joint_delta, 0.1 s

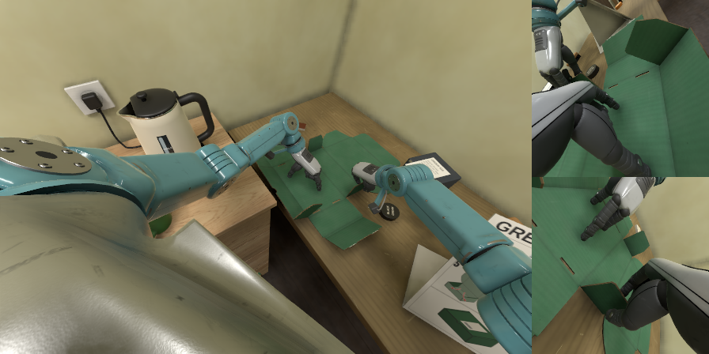R joints 65 -2 -81 42 58 -33 -25, 605 42 51, 32 -14 -94, 40 91 0, 7, tips 15 32 124, 15 64 125, 7 43 74. L joints 44 15 -16 48 60 -80 -86, 527 205 13, -1 -2 -100, -14 99 -1, 70, tips 15 12 123, 15 -101 125, 6 -43 74. Torso joints 370. Base. Head 38 53. Camera 103 45 618, 47 37 -80, 62 -78 0

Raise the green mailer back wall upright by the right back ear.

R501491503480513503482495t500504500i500497500m500500500 L505494494471487519493485t497491501i498514502m500500500 B500500500 E500500
